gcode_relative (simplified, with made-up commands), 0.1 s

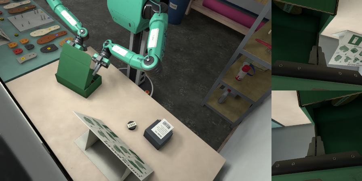R 595 -68 145, 88 18 -45, -20 98 1, 2. L 550 155 146, 87 20 -44, -23 97 -1, 2. Base. Camera 1036 839 987, -53 -37 -76, -67 74 11

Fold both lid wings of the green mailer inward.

T1 G91 G1 X-2.5 Y-0.9 Z-3.7 A0.3 B-2.2 C0.2 S0.0
T2 G91 G1 X-2.4 Y-0.6 Z-4.0 A0.4 B-1.9 C-0.4 S0.1
